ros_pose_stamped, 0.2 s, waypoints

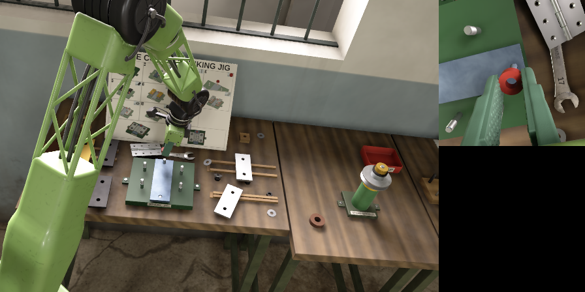R 639 124 77, -13 16 -98, 79 61 0, 21. Base. Camera -86 -463 1003, 64 35 -68, 60 -79 15
pose: {position: {x: 0.6393, y: 0.1237, z: 0.0772}, orientation: {x: -0.437, y: -0.894, z: -0.045, w: 0.093}}
gripper: {position: 0.0210}
base: {forward: 0.0000, left: 0.0000, turn_left: 0.000}

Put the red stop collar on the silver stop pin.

pose: {position: {x: 0.6398, y: 0.1231, z: 0.0742}, orientation: {x: -0.437, y: -0.893, z: -0.045, w: 0.093}}
gripper: {position: 0.0101}
base: {forward: 0.0001, left: 0.0000, turn_left: 0.000}
